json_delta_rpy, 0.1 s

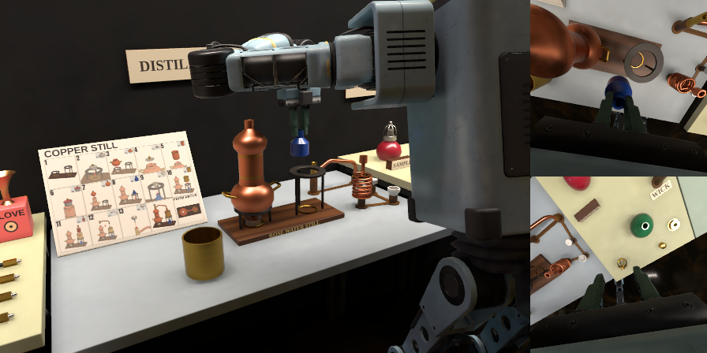R 483 -203 1127, 0 0 -100, 0 -100 0, 50. L 345 343 1028, 0 0 -100, 33 -94 0, 20. Base. Camera -722 577 1257, 94 -12 -31, -14 -99 -4

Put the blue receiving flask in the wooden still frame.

{"left": {"position": {"x": 16.5, "y": -9.5, "z": -10.0}, "grip": 0.00}}
